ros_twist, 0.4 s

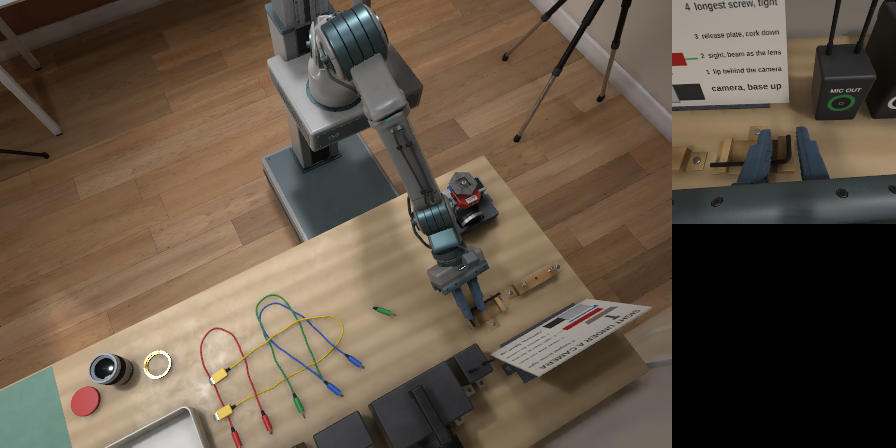R 751 -34 913, 81 4 -59, 6 -100 1, 24. Base. Camera 820 -374 1841, -37 17 -91, 46 89 -2

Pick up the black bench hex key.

twist: {linear: {x: 0.006, y: -0.004, z: -0.018}, angular: {x: 0.04, y: -0.02, z: -0.03}}
gripper: {position: 0.024}
cmd_vel: {linear: {x: 0.000, y: 0.000}, angular: {z: 0.000}}
